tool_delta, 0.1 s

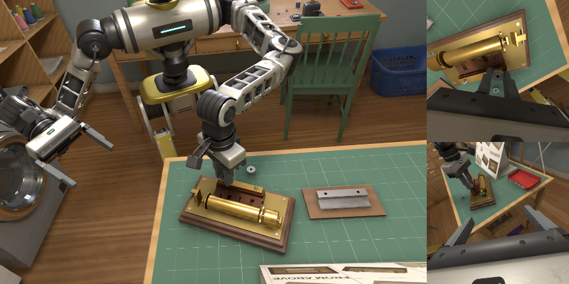R -328 436 404, 78 50 -38, -44 0 -90, 110. L -24 517 405, 0 100 0, -63 0 78, 24. Base. Camera 1413, -7 70 71, 100 10 0

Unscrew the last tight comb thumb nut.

R500500500 L500500500499500442489 B500500500
